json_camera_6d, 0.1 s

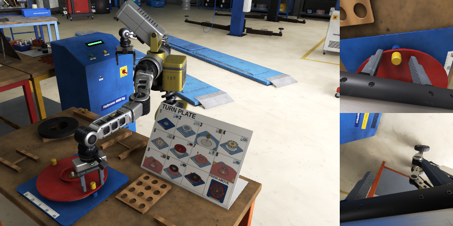R -307 -348 2039, -2 89 45, 100 -1 6, 104. L -286 266 1082, -1 90 45, -82 25 -52, 57. Base. Camera 793, 1 -89 -45
{"right": {"position": [-0.307, -0.348, 2.039], "rotation": [-0.057, -0.455, 0.889, 0.998, -0.011, 0.059], "gripper": 0.104}, "left": {"position": [-0.286, 0.266, 1.082], "rotation": [0.573, 0.370, -0.731, -0.819, 0.249, -0.516], "gripper": 0.057}, "base": [0.000, 0.000, 0.000]}

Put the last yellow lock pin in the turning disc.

{"right": {"position": [-0.307, -0.348, 2.038], "rotation": [-0.057, -0.455, 0.889, 0.998, -0.011, 0.059], "gripper": 0.104}, "left": {"position": [-0.287, 0.265, 1.082], "rotation": [0.573, 0.370, -0.731, -0.819, 0.249, -0.516], "gripper": 0.063}, "base": [0.000, 0.000, 0.000]}
